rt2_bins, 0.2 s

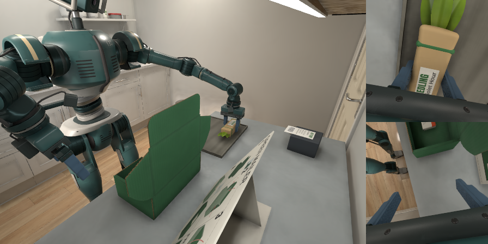R 423 -316 230, 2 31 -95, 100 -2 2, 110. L 536 425 27, 1 -1 -100, -100 -1 -1, 51. Base. Camera 853 -456 517, -52 73 -45, 82 58 -1

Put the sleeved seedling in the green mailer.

0 128 128 128 128 128 128 0 127 123 140 128 128 128 140 128 128 128
